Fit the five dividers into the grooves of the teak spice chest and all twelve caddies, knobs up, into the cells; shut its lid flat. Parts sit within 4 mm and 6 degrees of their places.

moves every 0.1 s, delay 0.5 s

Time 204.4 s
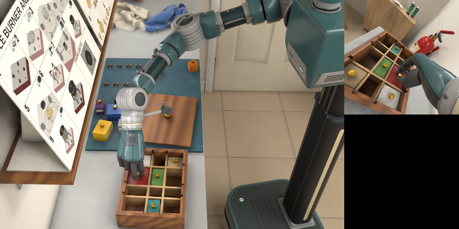C545 R474741436501599490499490401007t515535624i524554625m507560626r490542557l478540554e514682535

R505501557501495499500r500499504l500500502
R505501557501494499500
R505501557501494500500r499500502e515499540
R505501558501494500500l501499501e516497538
R504500558501494500500e517495536
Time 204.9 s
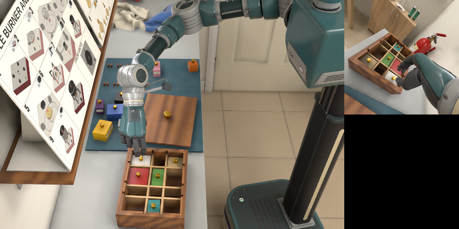C545 R475735458500600491504491400020t515529624i524564626m507565625r491540562l478540557e516679557

R504501558502494500500
R504501557502494500500
R504501557501494500500
R504500557501494500500
R505501558501494500500
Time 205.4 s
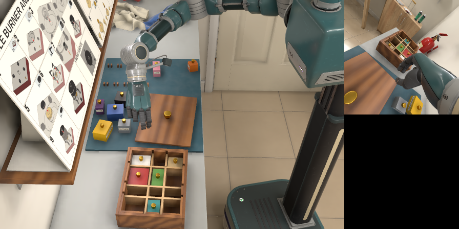C545 R477736484500600492513492401020t515529625i524564626m507565625r490540566l478540559e522679574

R504500557502494500500e517492521
R504501557502494500500e516491519
R504500557501494500500e515492517
R505501558501494500500
R505500558501494500500
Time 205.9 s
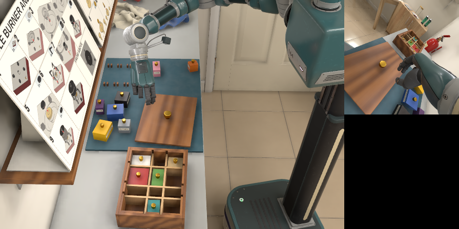C545 R479736517500600494524494403020t515529625i524564626m507565625r490540566l479539560e535677593

R505500557501495500500
R504500556501495500500
R504501553501496500500
R504504547501496500500
R504509535e501498501
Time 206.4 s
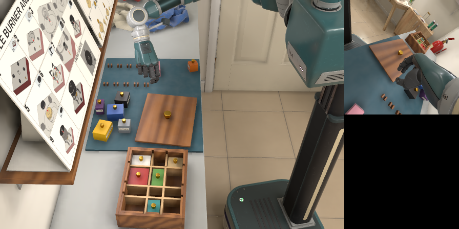C545 R481737546500600495534496406020t515529625i524564626m507565625r490540566l479539560e543674602

R503511522501498500500e497501498
R502508510
hold
R501500499501500500500
R501499499
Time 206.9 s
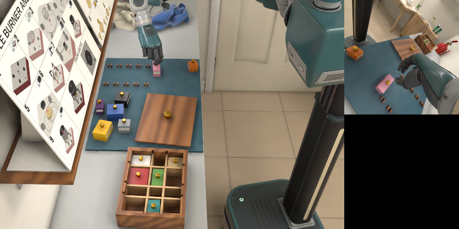C545 R482738573500600496541496409020t515529625i524564626m507565625r490540566l479539560e547673605

hold
hold
hold
hold
hold
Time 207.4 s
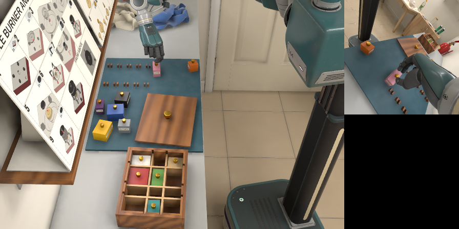C545 R483741577500600497542497409020t515529625i524564626m507565625r490540566l479539560e547673605

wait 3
R501505499t500506500i500494500m500495500
R502510498
R502513498t500506500i500494500m500495500
R501511499500500501500t500506500i500494500m500495500
R501507499t500505500i500494500m500495500
Rt500501500m499500500
Rt500506497i499497498m499498498l500500499
Rt501513495i498496497m499496497r500500497l500500498
Rt502515494i498496497m500494497l501500497
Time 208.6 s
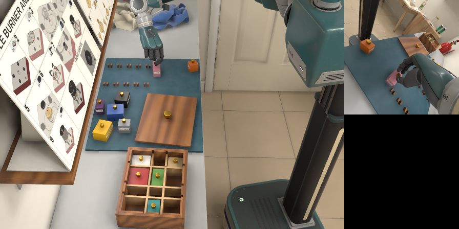C545 R483745577501600497542497409010t515535625i524559626m507560625r490540566l479539560e546674604

Rt501510497m500495499
Rm500495498r500500497l501501497
hold
Rt501510497r500500497l500500498
Ri499495499l501499501
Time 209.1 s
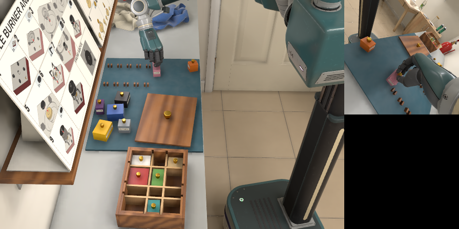C545 R483747577500600497542497409005t515538624i524556625m506558625r490540565l479539558e546675604

Rl501499501
hold
Rl501499501
hold
hold
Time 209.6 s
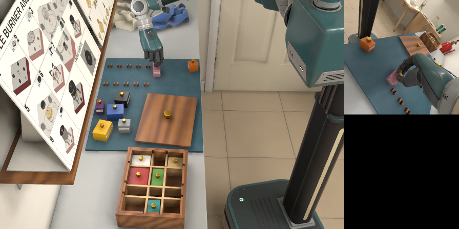C545 R483747577500600497542497409005t515538624i524556625m506558625r490540561l479540555e546675604

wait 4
R501490497500501500500
R501480493500503500500
R500470483500506500500
R500468472500509500500
R499472458500512500500
R499478450500514500500e501493502
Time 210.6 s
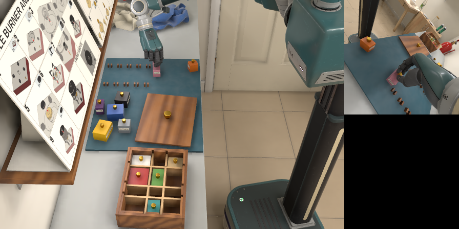C545 R483747577500600497542497409004t515538624i524556626m506558625r490540560l480538556e546675604

R499487444500515500500e498497499
R498493443500517501500e495499497
R498498441499518500500e493501495
R498497441499518500500e491502493
R498497441499519501500
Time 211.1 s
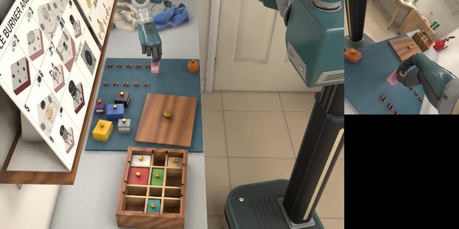C545 R482733564500600497529497404004t515538624i524556626m506558625r490540560l480538556e549671607

R499497442500520501500
R499497443500520501500
R499497444500520501500
R498497444499520501500e478499480
R498498445499520500500
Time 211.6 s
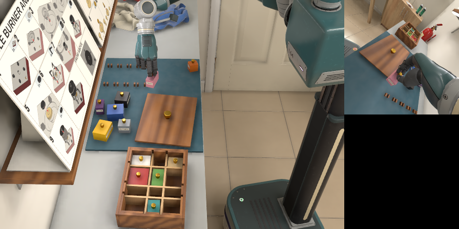C545 R480730536499600497499497400004t515538624i524556626m506558625r490540560l480538556e545671604

R498497445500520500500
R499497445500520500500
R499497444500520501500
R498497444500520501500
R498497443499520501500
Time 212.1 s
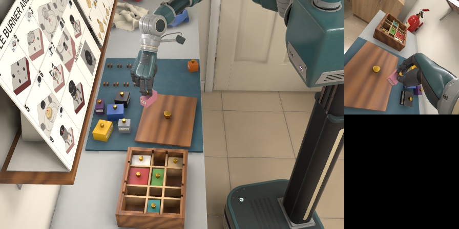C545 R479729507498600497466496406004t515538624i524556626m506558625r490540560l480538556e535671595

R498497443499520500500
R498498442500520500500e479508443
R498497442500519501500e482506439
R498497441500518501500e486504436
R498497442500518501500e491504434
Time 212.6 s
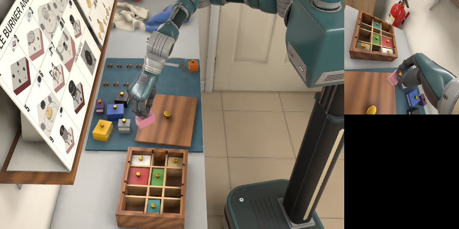C545 R477728480497600497437496423004t515538624i524556626m506558625r490540560l480538556e522675575

R498497442500517500500e496503431
R499498443500515500500e501501432
R499499448500512500500e505499437
R499502456501510501500
R499506468500508501500
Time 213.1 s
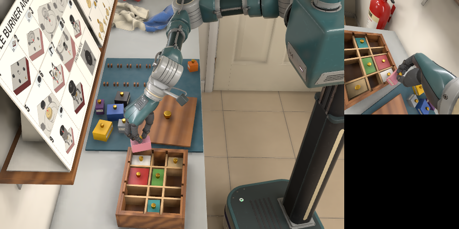C545 R476727454497600497417496445004t515538624i524556626m506558625r490540560l480538556e514678551

R500509480500505501500
R500507491
hold
hold
hold
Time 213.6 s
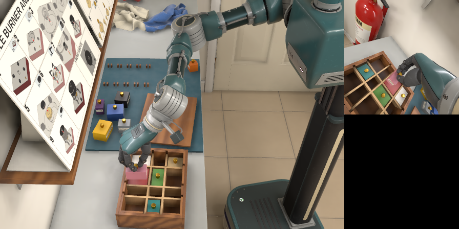C545 R474727425497600499405497468004t515538624i524556626m506558625r490540560l480538556e516678516

hold
hold
hold
R501499500500501500500
hold
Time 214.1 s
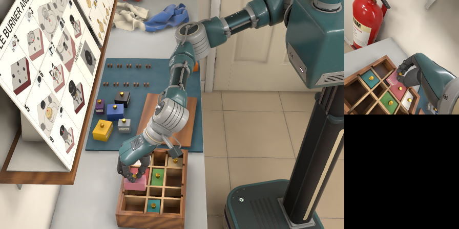C545 R474729422496600499405496470004t515538624i524556626m506558625r490540560l480538556e517679513

hold
R502500500
R502502500500499501500
R502503501499499501500
R501503501499499501500
R501503501
R501504500
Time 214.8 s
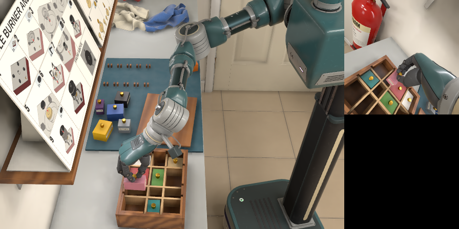C545 R474729422496600499404496471004t515538624i524556626m506558625r490540560l480538556e517679512

R502506500
R502506499
R502506499
R501505500
R501506500
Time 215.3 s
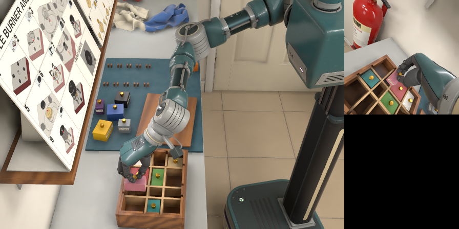C545 R474731422495600498405495470004t515538624i524556626m506558625r490540560l480538556e517681513

R501505500
R501506500
R501506500
R501506500
R501505500
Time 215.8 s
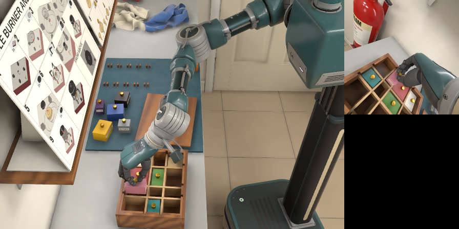C545 R474734422495600498405495470004t515538624i524556626m506558625r490540560l480538556e517682513

R501505500
R501505500
R501506500
R501506500
R502506500
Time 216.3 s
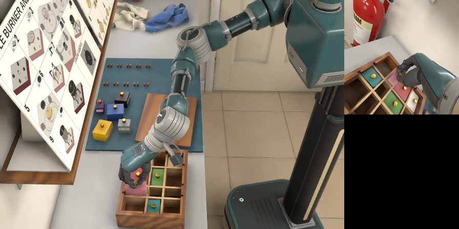C545 R474738422495600498405495470004t515538624i524556626m506558625r490540560l480538556e518684513

R501505500e501499499
R501506500
R501505500
R502506500
R501505500
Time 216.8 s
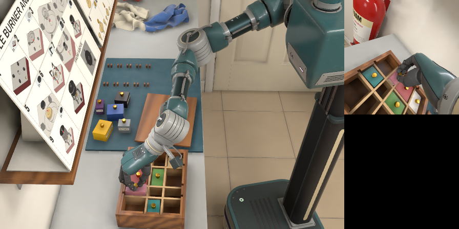C545 R474741422495600498405495470004t515538624i524556626m506558625r490540560l480538556e519686512

R501506500
R501505500
R501503500
hold
hold
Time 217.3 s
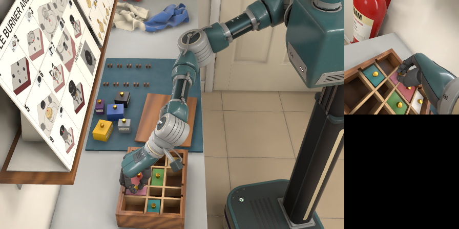C545 R474744422495600498405495470004t515538624i524556626m506558625r490540560l480538556e519686512

Rt500505498i499498499m500498499
R501499500t500501500i500500501m500501500
R501497500t500499500i500501500
R500493500t500499500i500502500m500502500
R500483501t500498500i500503499m500503500
R500475504500499500500t500498500i500503500m500503500
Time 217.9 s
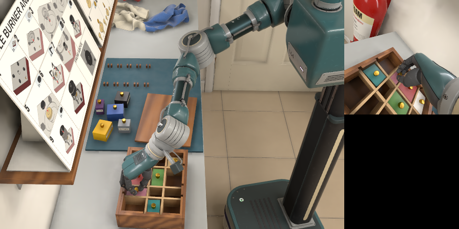C545 R474745422495600498405495470004t515538624i524556626m506558625r490540560l480538556e520687512

R497476519500497500500t500494500i500507500m500506500r500500502l500500501
R491484536500495500500i500505500m500503500r500501503e487491540
R486492550500493500500r500501503e488494553
R485497555500491499500r500501503l500500501e492496557
R485500557500490499500r500500502e496497558
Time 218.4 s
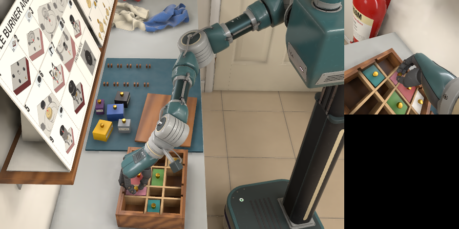C545 R474741422495600498405495470010t515535625i524559625m506561625r490540560l480538556e518685513

R485501556500490499500r500500502l500500501e500495556
R485501556501489500500l500501501e504494555
R485501555501489500500r500500501e507494551
R485501555500489500500l500501501e509493548
R485501555500489499500e511491545
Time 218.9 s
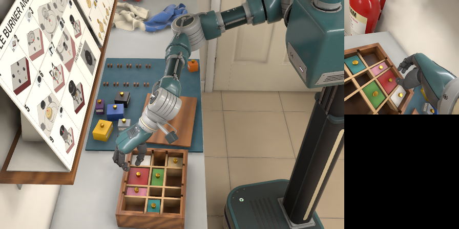C545 R469735440495600497408495461020t515530624i524564626m506564625r490540564l479538557e514682532

R485501556500489499500
R485501555501489500500
R485501555501489500500
R486501554500490500500
R486502552500492500500
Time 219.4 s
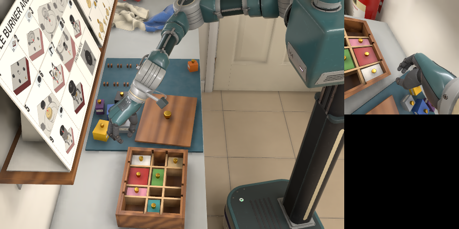C545 R460736471496600497418495443020t515529624i524564626m506564625r490540566l479539559e518678564

R488505546500493500500
R491508534501494500500
R495511523501496500500e504503505
R499508510
R500503503
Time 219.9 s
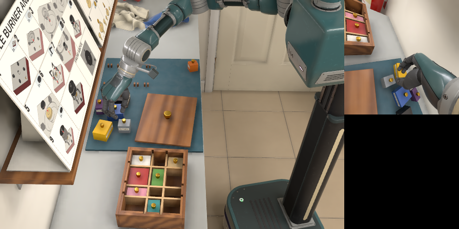C545 R452737499497600497429495429020t515529624i524564626m506564625r490540566l479539559e525676581

hold
R501499499500500500500
hold
hold
hold
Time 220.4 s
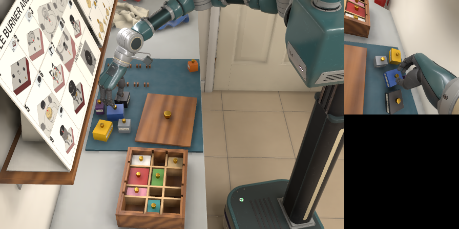C545 R448741512497600497434496425020t515529624i524564626m506564625r490540566l479539559e527676584

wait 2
R502505499t500505500i500495500m500496500
R502510499
R502513499t500505500i500494500m500496500
R502511499t500505500i500494500m500496500
R502507499t500505500i500494500m500496500
Rt500505500i500494500m501500500
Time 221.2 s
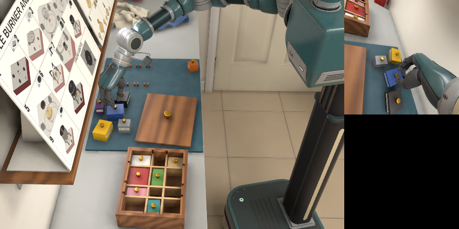C545 R448741512497600497434496425019t515530625i524563626m506564625r490540566l479539559e527677584

Rt500503499i499498499m500499500
Rt501508497i499496498m500497498r500500499l500500499
Rt501511496i498496498m500494498r500500497l501500497
Ri499495498
Ri499495498r500500497
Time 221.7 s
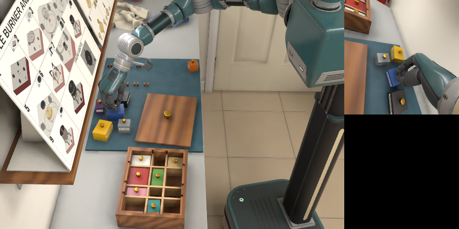C545 R448746512497600497434496425006t515536625i524555626m506559625r490540566l479539559e527679583

Rr500500497l501501498
Rl501500498
Rl501499500
hold
hold
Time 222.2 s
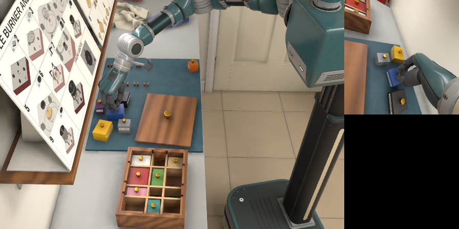C545 R448746512497600497434496425004t515537624i524554625m507559625r490540562l479539556e527679583

Rl501499501
hold
Rl501499501
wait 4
R502490499
R502479497
R502466492
R505462485500501500500e495482500
R509468469
R512480455500502500500
R515490445500502499500
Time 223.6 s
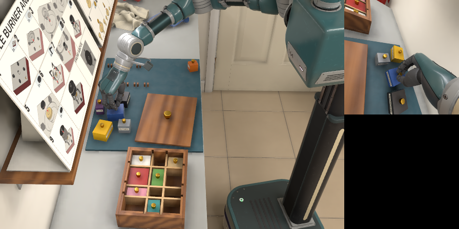C545 R448744512497600497434496425004t515537624i524554625m507559625r490540561l480537557e527677584

R515494444500502500500
R515495444500502500500
R515496444500502501500e485499466
R515495444500503500500
R515496444500503500500
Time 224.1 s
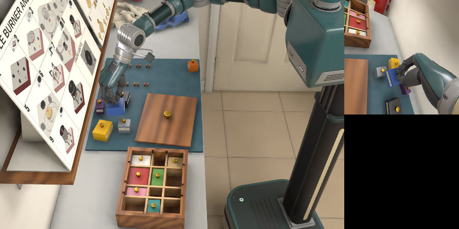C545 R451731501497600497433496426004t515537624i524554625m507559625r490540561l480537557e524672581

R515497444
R515497444500502501500
R515497445500503501500e492500453
R515496444e495499453
R514496444500502500500e498499451
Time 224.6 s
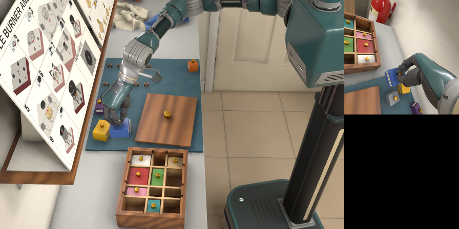C545 R459728471498600497430496429004t515537624i524554625m507559625r490540561l480537557e515672561

R515497444500502500500e501500448
R515497445500503501500e504500447
R515497446e507499447
R513499450
R511501457500501500500
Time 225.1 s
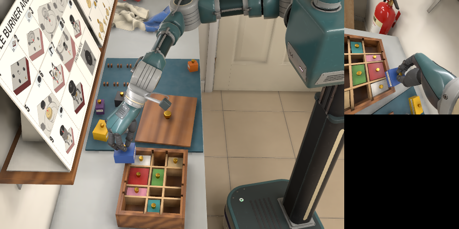C545 R465727443497600497427496431004t515537624i524554625m507559625r490540561l480537557e512673537

R509506470
R506508481500501501500
R503507492
hold
hold
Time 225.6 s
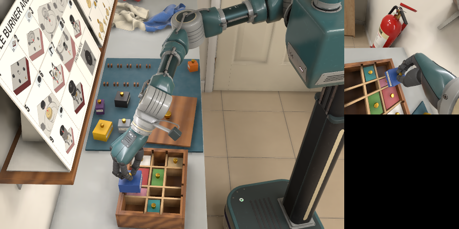C545 R471726418497600497425496434004t515537624i524554625m507559625r490540561l480537557e514672517

hold
hold
hold
R501499501
hold
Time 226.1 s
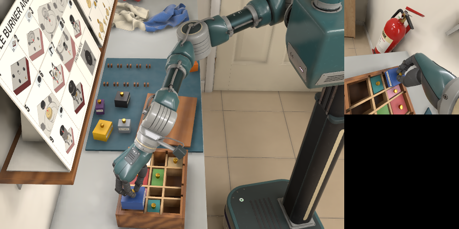C545 R473729409497600498425496435004t515537624i524554625m507559625r490540561l480537557e518674507

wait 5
R501500500
R501502500501500502500
R502503500501499503500
R502503500
R501503501
R501504501
R502505500
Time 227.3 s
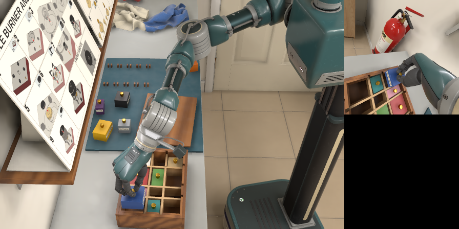C545 R473729409497600498425496435004t515537624i524554625m507559625r490540561l480537557e518674507

R502506500
R501506500
R501506500
R501505500
R502505500
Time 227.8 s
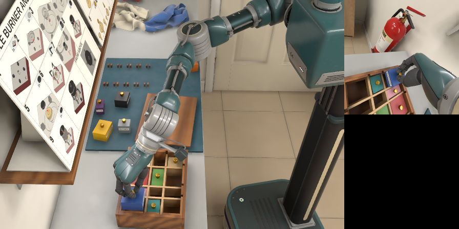C545 R473731410494600498425495434004t515537624i524554625m507559625r490540561l480537557e518675507

R501505501
R501505500
R501506500
R502506500
R502506501
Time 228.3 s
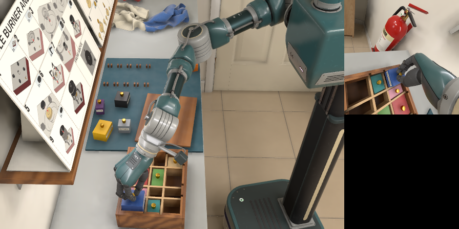C545 R473735409494600498425495434004t515537624i524554625m507559625r490540561l480537557e518677506

R501505501
R501505501
R501505500
R501505500
R501506500
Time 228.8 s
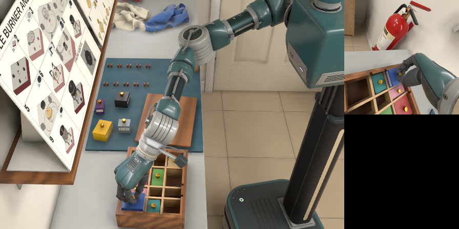C545 R473738409494600498425495434004t515537624i524554625m507559625r490540561l480537557e519679506

R502506500
R502506500
R501505500e501500497
R501505501
R501504501
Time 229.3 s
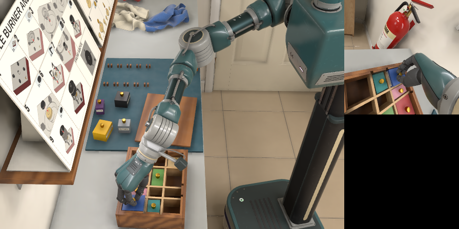C545 R473741409494600498425495434004t515537624i524554625m507559625r490540561l480537557e520681506

R501505501
R501504500
R501502500
hold
hold
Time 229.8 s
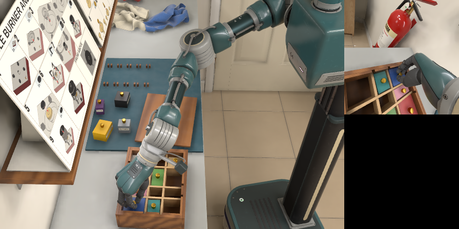C545 R473744409494600498425495434004t515537624i524554625m507559625r490540561l480537557e520681505

Rt501506498i499497499m500497499l500499501
R501499500t500502500i500499500m500499500l500500501
R501496500t500499500i500501500m500501500l500501500
R501493500t500499500i500502500m500502500l500501500
R501483501t500498500i500502500m500502500
R501474505t500498500i500503500m500502500
R498475521499499501500t500494500i500508500m500506500r500500502
R495483540m500503500l500500501e484492546
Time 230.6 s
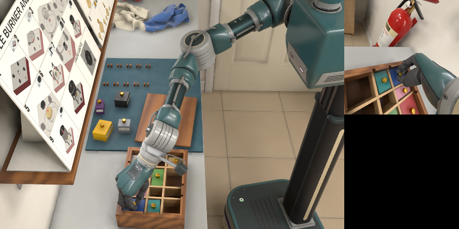C545 R473745409494600498425495434005t515537625i524555625m507559626r490540561l480537557e520682505

R491492555499498501500r500501503e484494558
R491497560499497501500r500500502l500501501e488496560
R491501561498497501500i499501500r500500502l500501501e494501563
R492501560498497500500r500500502e499500562
R492502560498496500500l500501501e503500559
